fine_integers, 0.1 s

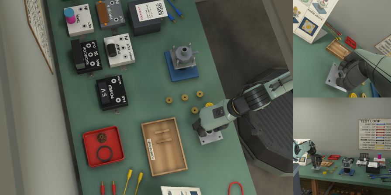R 602 -66 57, 0 0 -100, 92 -40 0, 26, tips 20 33 148, 31 77 150, 9 79 150, -13 51 67. Base. Camera 1046 186 1591, -20 -29 -94, -84 54 1
60150,-6551,5657,-26252,-17196,23,2593,1952,3284,14847,3121,7718,15016,851,7855,14996,-1344,5129,6705,0,0,0

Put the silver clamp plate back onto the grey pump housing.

60104,-6757,6215,-26253,-17195,25,1150,2141,5272,14347,2892,6670,14729,804,6893,14668,-1341,5133,6697,-2,0,2
